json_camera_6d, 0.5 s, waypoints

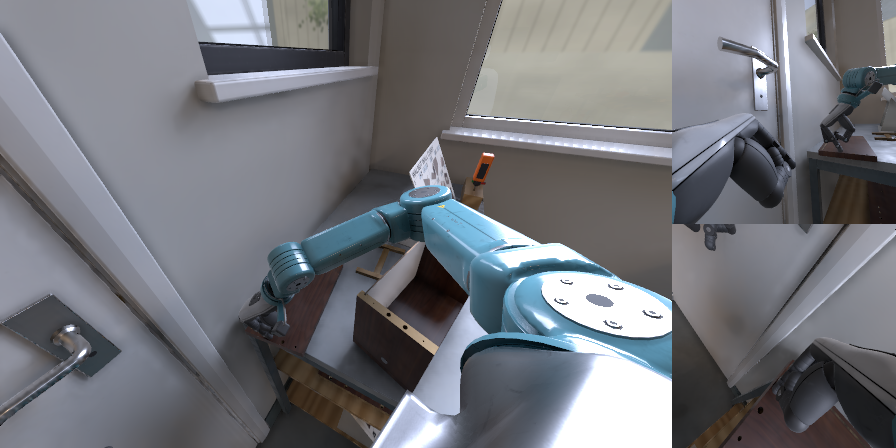R -151 249 508, 16 83 53, -97 3 25, 0, tips 21 44 80, 18 46 124, 6 44 74. L -282 340 317, 48 7 87, 42 86 -30, 0, tips 21 -44 80, 18 -47 124, 6 -44 74. Base. Head -44 37. Camera 1308, 0 -80 -60
{"right": {"position": [-0.151, 0.249, 0.508], "rotation": [-0.195, 0.551, -0.812, -0.968, 0.027, 0.251], "gripper": 0.000, "thumb": [0.021, 0.044, 0.080], "index": [0.018, 0.046, 0.124], "middle": [0.006, 0.044, 0.074]}, "left": {"position": [-0.282, 0.340, 0.317], "rotation": [0.768, -0.514, -0.382, 0.423, 0.855, -0.300], "gripper": 0.000, "thumb": [0.021, -0.044, 0.080], "index": [0.018, -0.047, 0.124], "middle": [0.006, -0.044, 0.074]}, "base": [0.000, 0.000, 0.000], "head": [-0.773, 0.637]}

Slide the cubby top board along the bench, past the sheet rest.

{"right": {"position": [-0.152, 0.244, 0.500], "rotation": [-0.191, 0.549, -0.814, -0.969, 0.029, 0.247], "gripper": 0.000, "thumb": [0.021, 0.044, 0.080], "index": [0.015, 0.059, 0.126], "middle": [0.006, 0.044, 0.074]}, "left": {"position": [-0.282, 0.340, 0.317], "rotation": [0.768, -0.514, -0.383, 0.423, 0.855, -0.300], "gripper": 0.000, "thumb": [0.021, -0.044, 0.080], "index": [0.017, -0.048, 0.125], "middle": [0.006, -0.044, 0.074]}, "base": [0.000, 0.000, 0.000], "head": [-0.771, 0.638]}
